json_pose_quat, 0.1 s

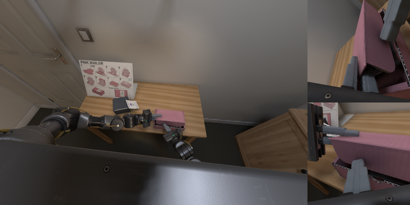R 388 -41 868, 79 50 -37, 53 -85 0, 0. L 446 -1 883, 37 -89 -27, -46 8 -88, 7. Base. Head 6 57. Camera 119 8 1559, 54 6 -84, 10 -99 0
{"right": {"position": [0.388, -0.041, 0.868], "rotation": [0.158, -0.794, -0.229, -0.540], "gripper": 0.000}, "left": {"position": [0.446, -0.001, 0.883], "rotation": [0.006, 0.311, -0.734, 0.604], "gripper": 0.007}, "base": [0.000, 0.000, 0.000], "head": [0.103, 0.995]}

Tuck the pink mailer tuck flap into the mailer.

{"right": {"position": [0.386, -0.041, 0.860], "rotation": [0.157, -0.795, -0.232, -0.538]}, "left": {"position": [0.440, -0.001, 0.876], "rotation": [-0.021, 0.277, -0.734, 0.620], "gripper": 0.000}, "head": [0.100, 0.994]}
